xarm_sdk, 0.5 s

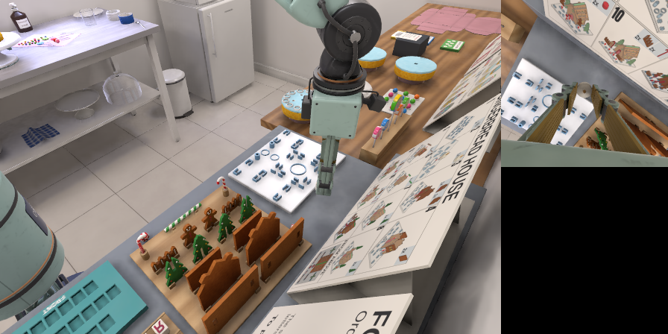R 642 -649 991, 1 -1 -100, -88 -47 0, 36. Base. Camera 178 -880 1494, 52 53 -67, 67 -74 -6
arm.set_servo_cartesian([642.3, -649.4, 991.3, -179.8, -0.6, -62.1])
arm.set_gripper_position(174)
base.move(0.0, 0.0, 0.0)

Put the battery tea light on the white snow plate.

arm.set_servo_cartesian([679.4, -581.0, 994.1, -180.0, 0.0, -19.9])
arm.set_gripper_position(162)
base.move(0.2, 0.0, 0.0)
